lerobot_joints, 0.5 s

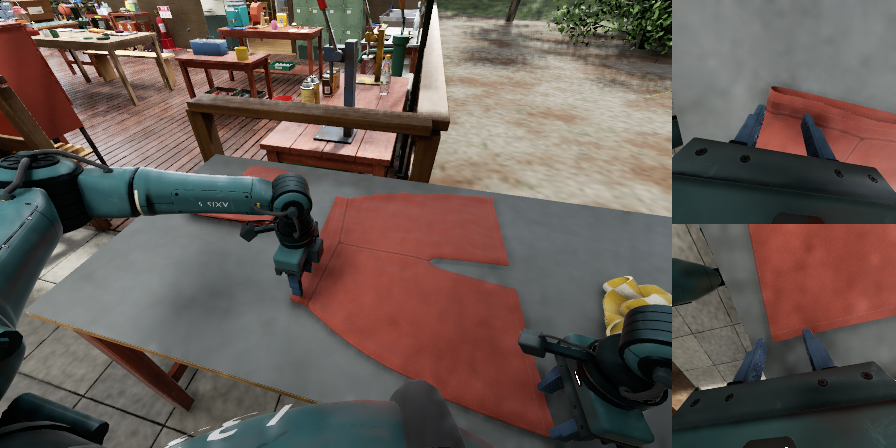R joints 44 69 -64 133 -114 88 -29, 307 -259 835, 0 -1 -100, 100 1 0, 51. L joints 81 45 -98 107 -100 78 -26, 430 179 841, 0 -1 -100, 100 1 0, 51. Torso joints 374. Base. Head 15 42. Camera 110 22 1308, 72 19 -67, 26 -97 0
{"right_j1.pos": 44.0, "right_j2.pos": 68.6, "right_j3.pos": -63.9, "right_j4.pos": 133.2, "right_j5.pos": -113.6, "right_j6.pos": 88.2, "right_j7.pos": -29.0, "right_grip.pos": 46, "left_j1.pos": 81.4, "left_j2.pos": 45.0, "left_j3.pos": -97.6, "left_j4.pos": 106.9, "left_j5.pos": -99.7, "left_j6.pos": 78.4, "left_j7.pos": -26.3, "left_grip.pos": 46, "t1.pos": 373.5, "forward.pos": 0.0, "left.pos": 0.0, "turn_left.pos": 0.0, "pan.pos": 15.0, "tilt.pos": 42.0}

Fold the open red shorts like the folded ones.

{"right_j1.pos": 39.8, "right_j2.pos": 70.5, "right_j3.pos": -66.1, "right_j4.pos": 133.8, "right_j5.pos": -119.9, "right_j6.pos": 82.9, "right_j7.pos": -29.1, "right_grip.pos": 46, "left_j1.pos": 78.5, "left_j2.pos": 46.5, "left_j3.pos": -99.1, "left_j4.pos": 109.0, "left_j5.pos": -104.8, "left_j6.pos": 74.6, "left_j7.pos": -24.6, "left_grip.pos": 46, "t1.pos": 373.6, "forward.pos": 0.1, "left.pos": 0.1, "turn_left.pos": 0.0, "pan.pos": 14.9, "tilt.pos": 42.0}
